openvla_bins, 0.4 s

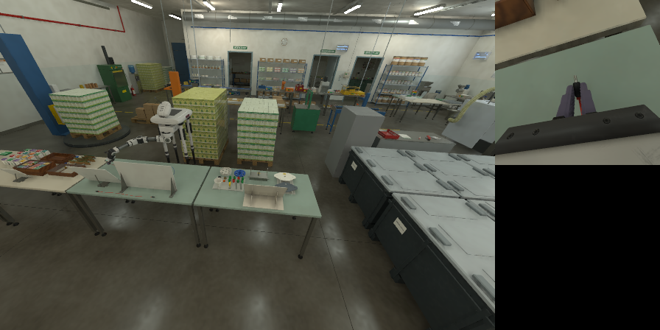R -1799 -22 2233, -59 62 51, 14 -54 83, 13. Base. Camera 1331, 3 -83 -55

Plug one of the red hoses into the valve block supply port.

154 74 80 130 109 129 0 128 128 128
